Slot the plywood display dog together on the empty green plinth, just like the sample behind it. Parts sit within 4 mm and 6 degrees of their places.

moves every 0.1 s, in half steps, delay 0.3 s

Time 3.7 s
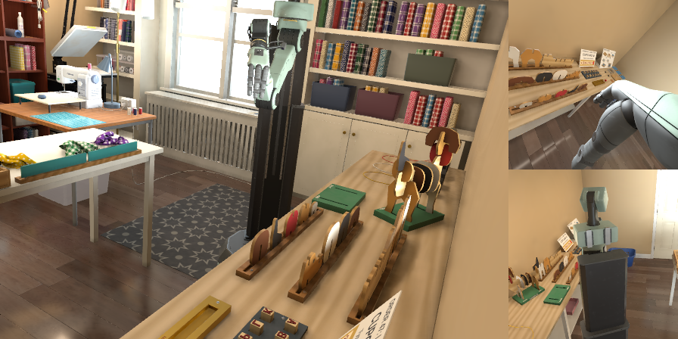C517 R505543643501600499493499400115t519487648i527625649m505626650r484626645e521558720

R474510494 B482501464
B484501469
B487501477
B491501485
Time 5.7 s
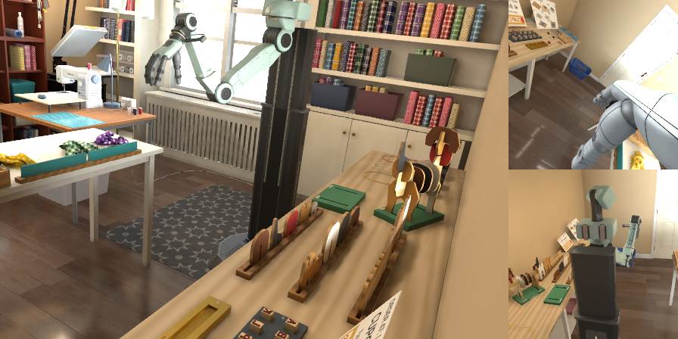C517 R411546655500600500446500416115t519487648i527625649m505626650r484626645e460558718

B559496449
B556497454
B552497457
B546497460
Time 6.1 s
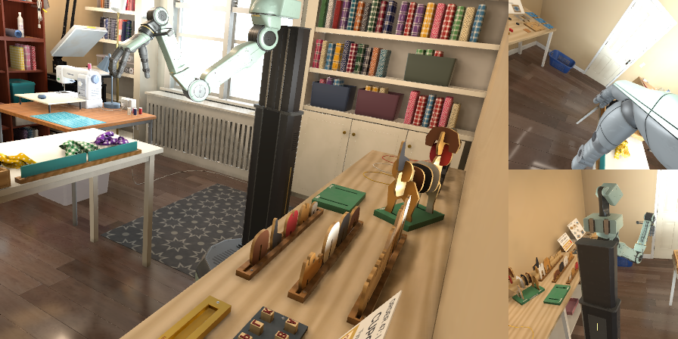C517 R376544661500600498432499426115t519487648i527625649m505626650r484626645e434558711

B540497466
R506498502 B534498473
B528498479
B521498484
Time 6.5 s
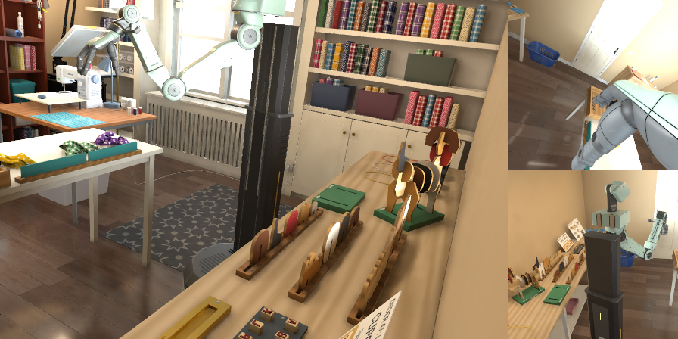C517 R347544667500600499423499436115t519487648i527625649m505626650r484626645e413558708

R506498502 B512499490
hold
R509496505
hold
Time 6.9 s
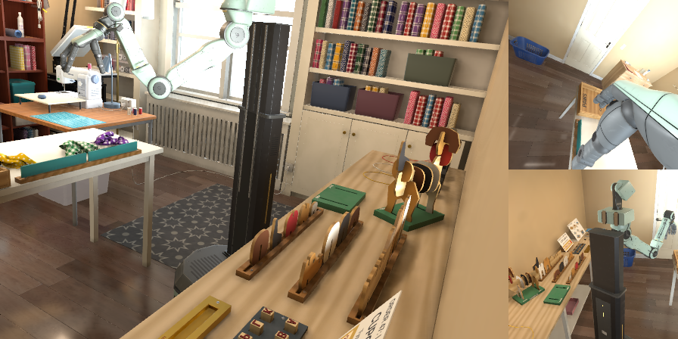C517 R333545668500600499419499441115t519487648i527625649m505626650r484626645e404558706

hold
hold
hold
hold
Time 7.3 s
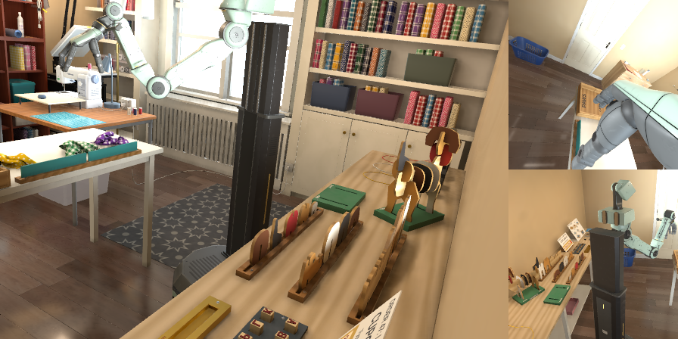C517 R335544668499600499420499441115t519487648i527625649m505626650r484626645e404558706

hold
hold
hold
R502502501 B500500500
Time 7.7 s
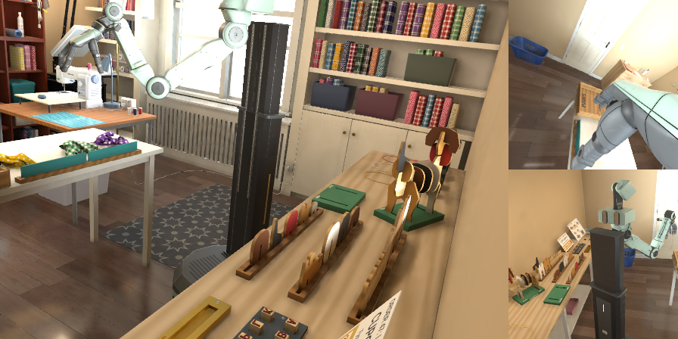C517 R334544668500600499419499441115t519487648i527625649m505626650r484626645e404558706

B503500504
B508500509
B513500517
B518500527
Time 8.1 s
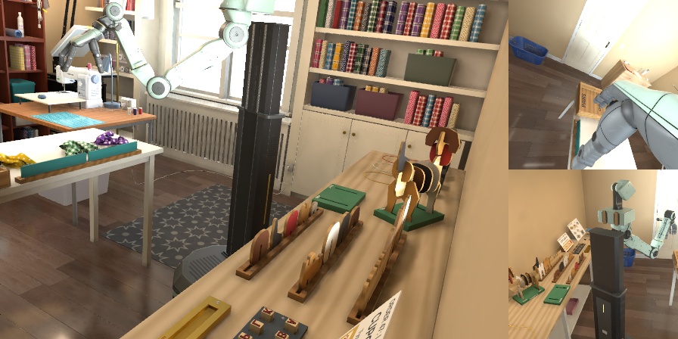C517 R334544668500600499419499441115t519487648i527625649m505626650r484626645e404558706

R501502496 B525501536
B531501543
B535502548
B538502553
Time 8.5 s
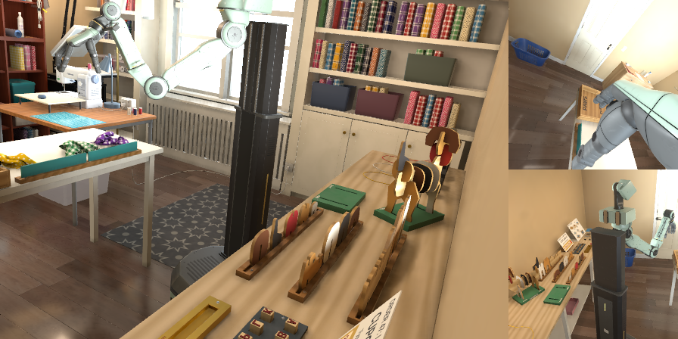C517 R332544658500600498422499438115t519487648i527625649m505626650r484626645e400558696

R502502501 B541503557
B545503560
R504500501 B548504563
R503500497 B550504565
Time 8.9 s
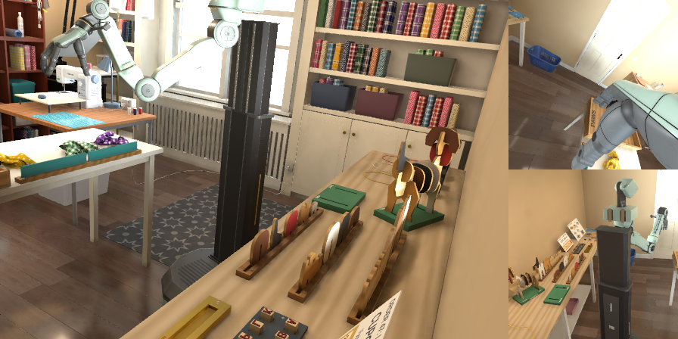C517 R333544626500600499431499428115t519487648i527625649m505626650r484626645e395558672

B552505566
B554505567
B556505567
B556505566
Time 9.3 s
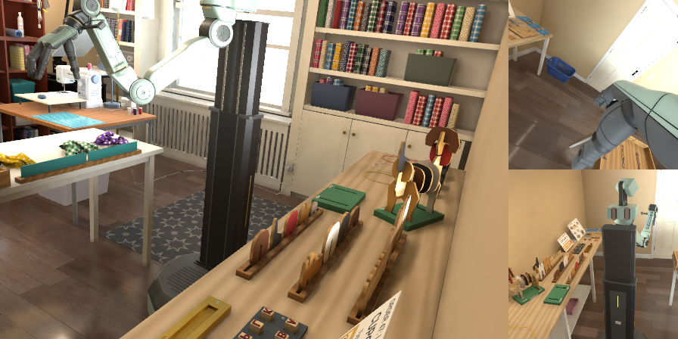C517 R344542586500600498446498416115t519487648i527625649m505626650r484626645e394557638

B555505565
B553505564
B552504562
B551504560
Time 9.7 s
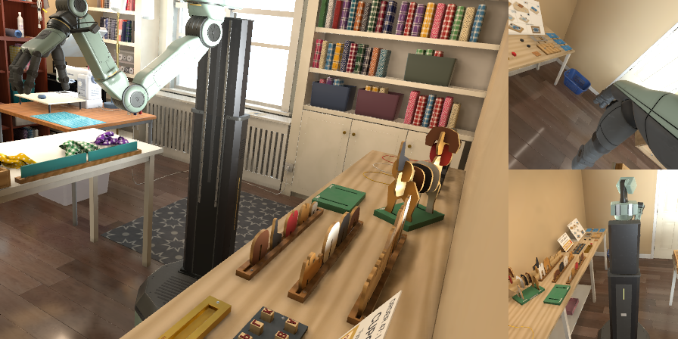C517 R361545536501600499466499406115t519487648i527625649m505626650r484626645e400557601

B550504558
B547504555
B543503550
B539503546
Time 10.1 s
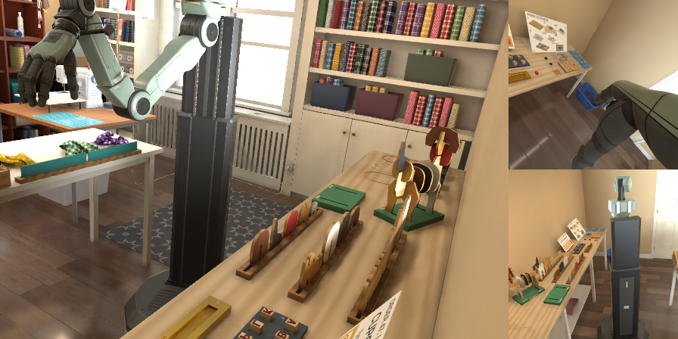C517 R387545498501600499485499401115t519487648i527625649m505626650r484626645e412557570

R497498503 B535503541
B531502535
B526502527
R499498504 B521502522
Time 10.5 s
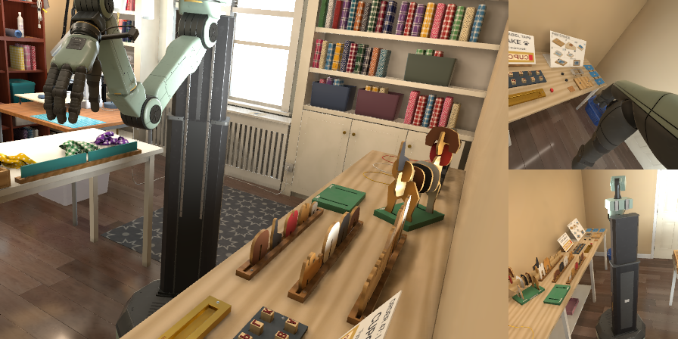C517 R415544471501600499501499400115t519487648i527625649m505626650r484626645e426557547

B516501515
R496498505 B511501509
B506501505
hold
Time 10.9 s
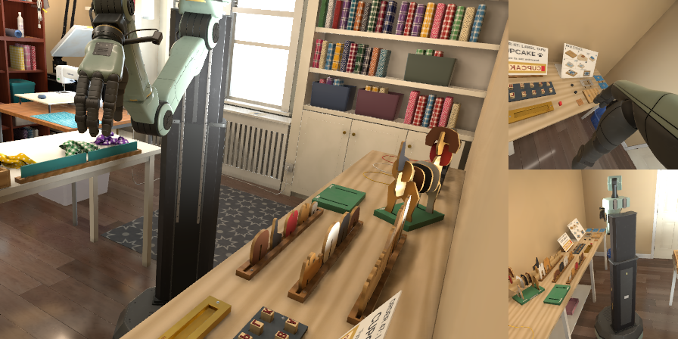C517 R432545457501600499511499401115t519487648i527625649m505626650r484626645e435557535

hold
R500498503
hold
hold
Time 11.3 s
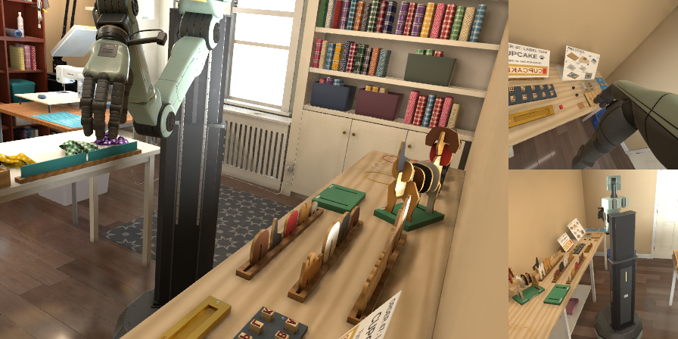C517 R433544455501600499511499401115t519487648i527625649m505626650r484626645e435557534

hold
hold
hold
B500500500
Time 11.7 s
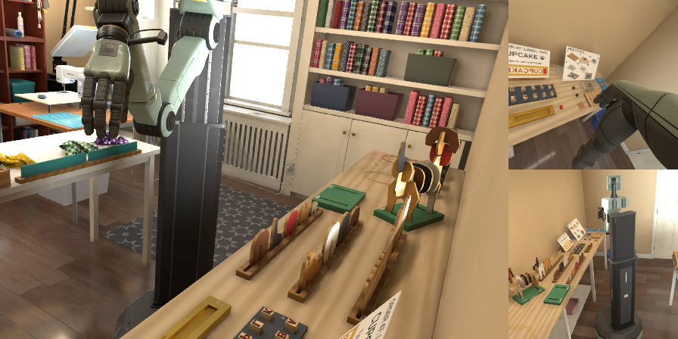C517 R434544455501600499512499401115t519487648i527625649m505626650r484626645e436557534

Rr500498500
Ri502500500m501500500r500477500
Ri503500500m502500500r501439484
Rm503500500r502426449
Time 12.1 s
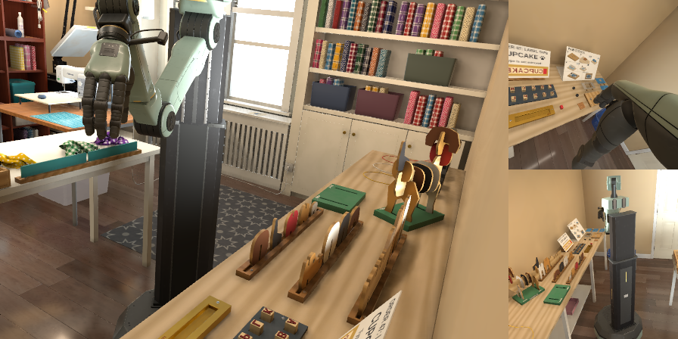C517 R434544456501600499512499401115t519487648i527625649m505626650r484626645e436557534

Rr502449438
Rr502482451
Rr501498483
Rr501500494
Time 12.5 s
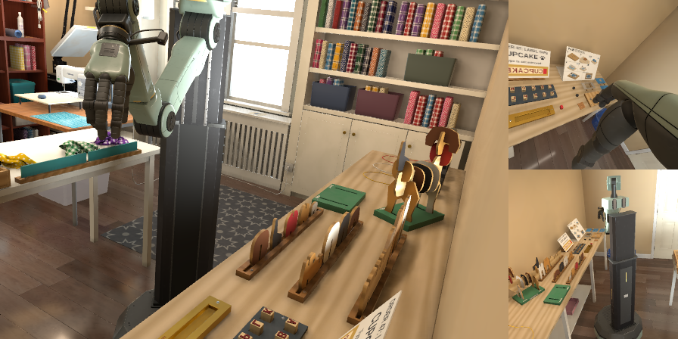C517 R434544455501600499512499401115t519487648i530625649m508626650r485554614e436557534

R503500503t500502501i500496501m500498500
R521504512494498501500t500505501i500492501m500495500
R545508524490496500500t500508501i501490501m500492500
R568514537484496500500t500510501i501489500m500490500
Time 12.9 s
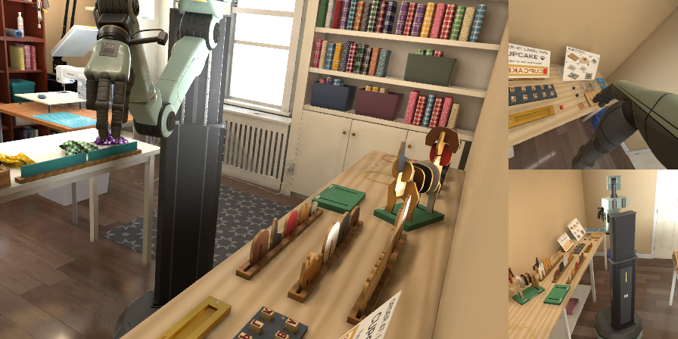C517 R434544455501600499512499401115t519487647i530625649m508626650r487548582e436557534

R583518544482494501500t500510501i500490500m500489500
R590520547480492499500t500507500i500490499m500489500
R592522548482492501500t500505499i500490500m500489500
R591522550484490500500t500503498i500489500m500489500
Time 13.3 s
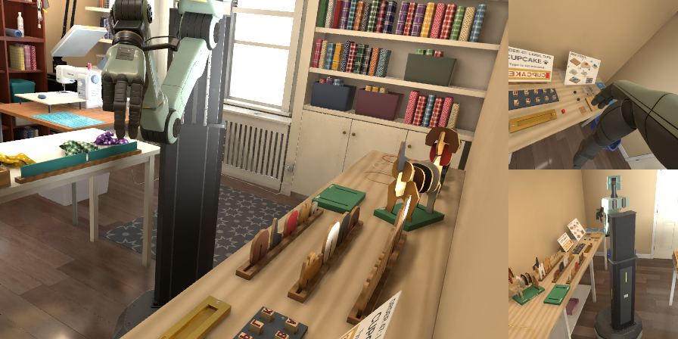C517 R445547461501599489514489402100t520495649i531612650m508616650r487548580e444568542

R592522548489490501500t500506499i500489500m500488500
R590522547492488504500t500508500i500490500m500488500
R592522546495488503500t500510500i500496500m500494500
R592524546497486503500t500511500i500497500m500495500
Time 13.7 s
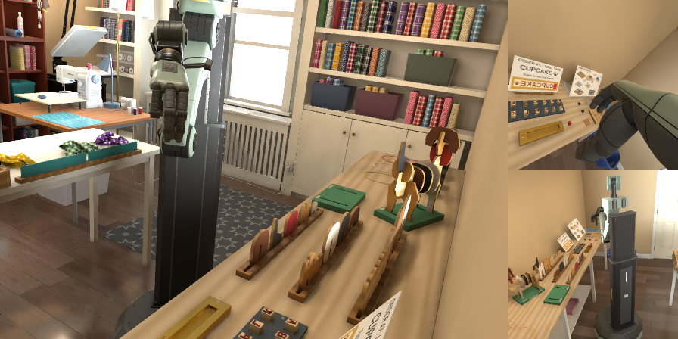C517 R465551471501597476521476405078t520503649i531599650m508602650r487548580e455579555

R592524546501486506500t500511500m500497500
R590522547502486507500t500503500i500496500m500496500r500500499
R590522547502484507500t501513499i499491499m500491498r500500497
R592522546501484506500t500501500i500499500m500499500r499500500
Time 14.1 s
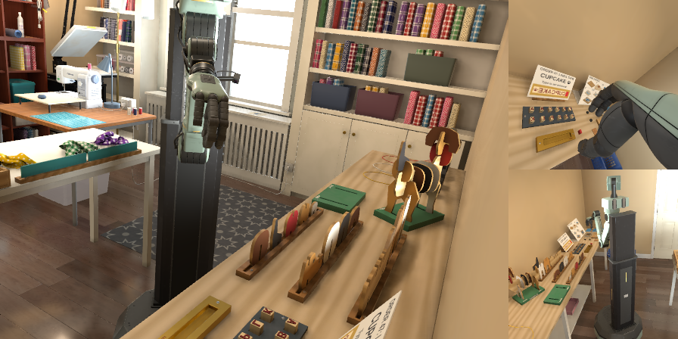C517 R485556482501596472531473409058t520515649i531592650m508593650r487548580e465585565

R592522546501486506500t500503500i500501500m500500499r500500501
R590522547502486507500t499497500i501505500m500504501
R592522546502486507500
R592522546501486506500m500502501
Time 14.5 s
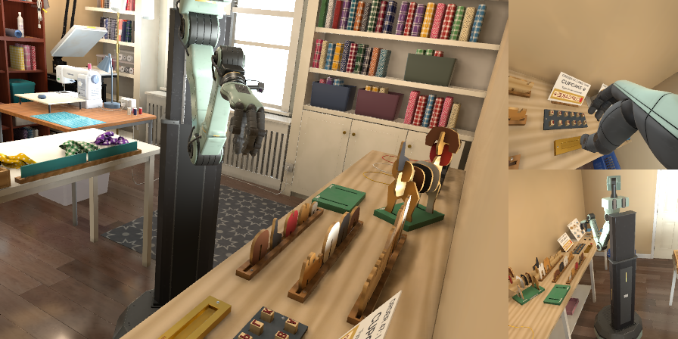C517 R505561492498596472542475413045t520523648i530587650m508587649r486548579e473587572

R592522546502486504500
R592522546503486505500
R592522546502486504500
R592520546502486504500
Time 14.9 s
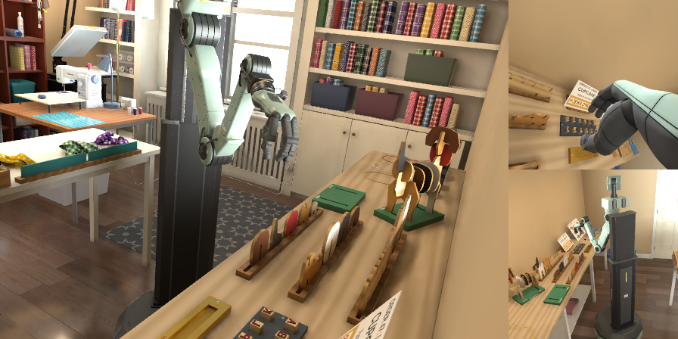C517 R525566503496596473552479417050t519521648i531591650m508590650r487548580e481588579

R589520546502488504500
R590520544503488503500
R592520546503488503500
R592520546503488503500
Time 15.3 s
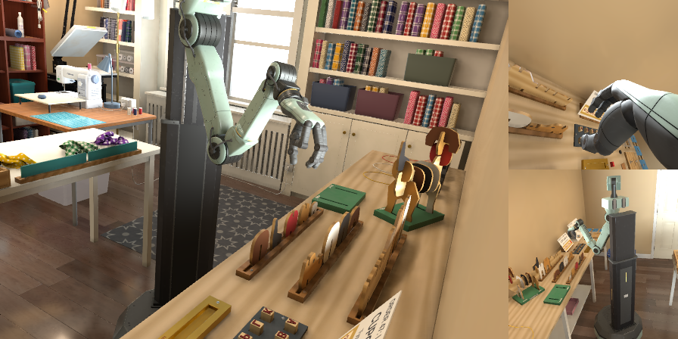C517 R546570513494596474561483423050t519521648i531591650m508591650r487548580e488587584

R592520546503488503500
R590518544503488503500
R590518544503490503500
R593518544503490503500
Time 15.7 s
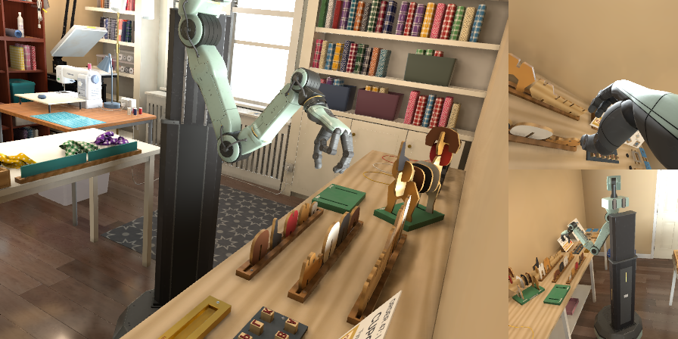C517 R566575523493597475568486428050t519521648i531591650m508591650r487548580e497585588

R593520544503488503500
R593520544504490501500
R590518544504490501500
R590518544504490501500
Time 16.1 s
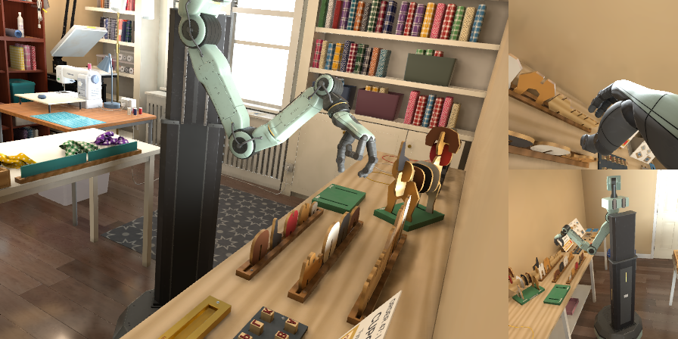C517 R586580533491597477574490433050t519521648i531591650m508591650r487548580e506580591

R591520543503490503500
R591518543503488503500
R593518544503488500500
R593518544503490500500
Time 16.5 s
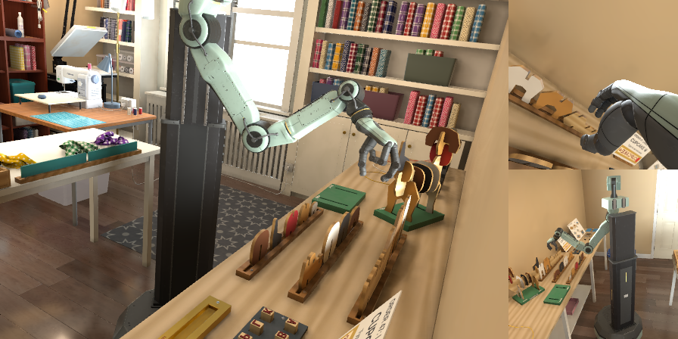C517 R606584544490597479579495438050t519521648i531591650m508591650r487548580e517573593

R591518543504490501500
R588518540504490501500
R578520537503490500500
R552524524
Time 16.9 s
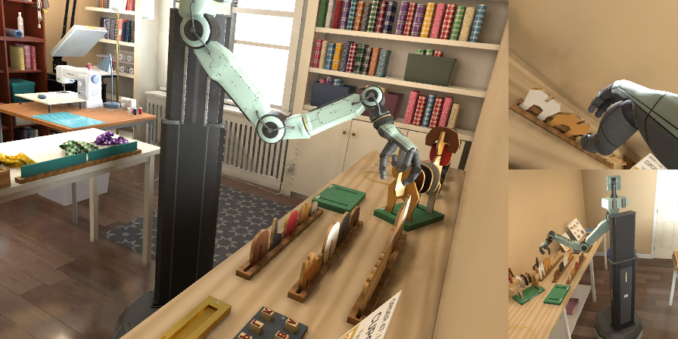C517 R627588554489597480583498445050t519521648i531591650m508591650r487548580e529563596

R527528511501498498500
R509520502
hold
hold
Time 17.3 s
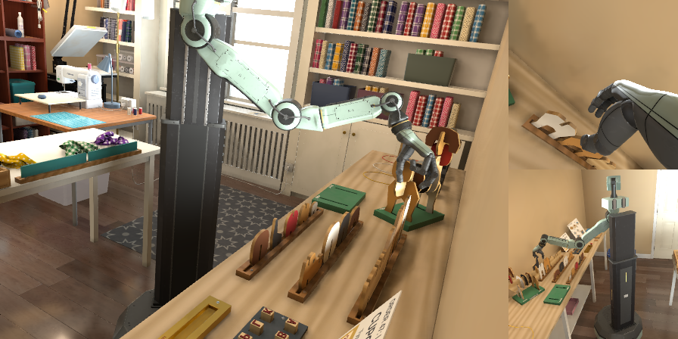C517 R641594561488598482586501449050t519521648i531591650m508591650r487548580e537554598

hold
hold
hold
R496520499t500503501i500498501m500496500
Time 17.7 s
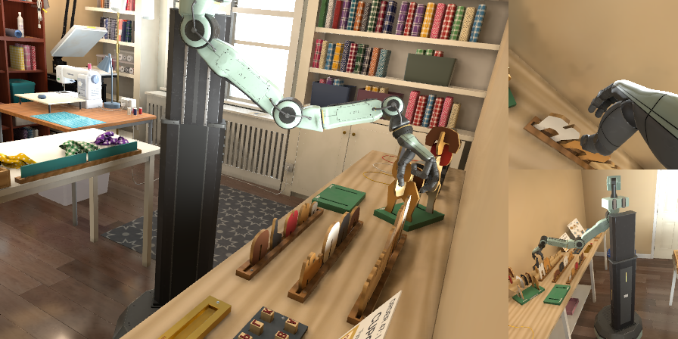C517 R642595561489598482586500449050t519521648i531591650m508591650r487548580e536554598

R493542502t500505501i500496501m500495500
R493554502t500505500i500495500m500495500
R497554500t500506500i500494500m500495500
R498554499t500505500i500493500m500495500
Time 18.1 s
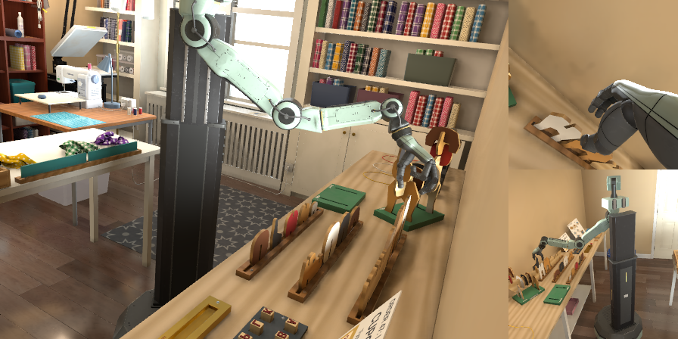C517 R641600561489598482586500449046t519523649i531589650m508588650r487548580e535556598

R500550500t500504500m500495500
R499544502t500505500i500494500m500495500
R499536502t500505500i500493500m500495500
R500522500t500505500i500493500m500495500
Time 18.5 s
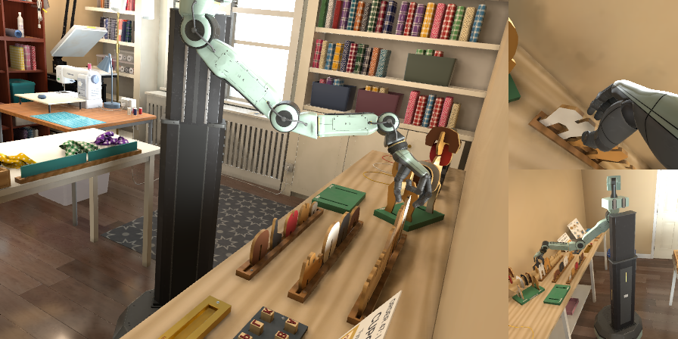C517 R641612561489598482586500449033t520530649i531581650m508582650r487548580e534557598

R500506500t500505500i500493500m500495500
Rt500505500i500493500m500495500
Rt500505500i500493500m500495500
Rt500506500i499493500m500495500
